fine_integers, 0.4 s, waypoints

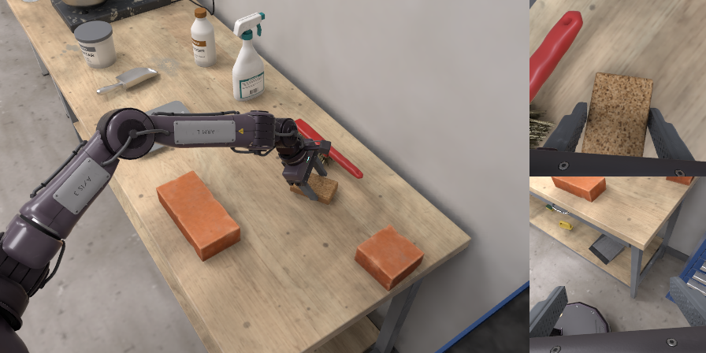R 367 -52 275, 7 74 -67, 100 -9 0, 110. L 550 717 45, 46 12 -88, -18 -96 -23, 64. Camera 591 -121 975, -14 66 -74, 98 20 -1
36718,-5160,27520,-18164,-16508,-8109,11000,54963,71732,4547,-28611,3348,-6836,6434

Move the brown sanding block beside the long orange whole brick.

36658,-5225,27531,-18157,-16504,-8139,11000,50418,57799,4659,-27749,-3538,-5713,4350
